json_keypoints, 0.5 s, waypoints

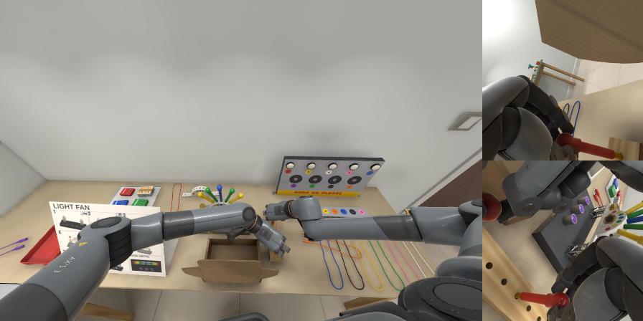R 469 -224 115, 42 -24 -88, 22 96 -16, 13, tips 17 32 123, 25 62 125, 6 61 124, -14 43 56. L 346 -197 115, 7 -51 -86, 81 53 -25, 13, tips 17 -31 123, 25 -61 124, 6 -61 124, -14 -43 56. Base. Camera 133 -14 776, 73 -13 -67, -17 -99 0
{"right": {"points": [419.1, -195.3, 219.9, 465.3, -240.0, 117.3, 472.6, -208.4, 112.0], "thumb": [17.0, 31.6, 123.1], "index": [24.8, 61.6, 124.9], "middle": [5.6, 60.5, 124.4], "ring": [-13.6, 43.4, 56.1]}, "left": {"points": [337.5, -136.4, 218.6, 358.8, -188.4, 111.2, 332.3, -205.9, 119.4], "thumb": [16.7, -31.5, 123.0], "index": [24.8, -60.9, 124.5], "middle": [5.6, -60.6, 123.9], "ring": [-13.5, -42.6, 56.2]}, "base": [0.0, 0.0, 0.000]}

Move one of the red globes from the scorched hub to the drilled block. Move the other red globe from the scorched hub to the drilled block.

{"right": {"points": [419.1, -197.0, 205.6, 465.2, -242.9, 103.2, 473.0, -209.0, 97.6], "thumb": [17.0, 30.5, 123.2], "index": [24.8, 62.7, 124.9], "middle": [5.6, 61.6, 124.3], "ring": [-13.4, 42.8, 56.4]}, "left": {"points": [337.3, -136.9, 203.3, 359.4, -188.1, 95.7, 331.2, -206.8, 104.4], "thumb": [16.7, -30.4, 123.1], "index": [24.8, -61.9, 124.5], "middle": [5.6, -61.7, 123.9], "ring": [-13.3, -41.9, 56.9]}}
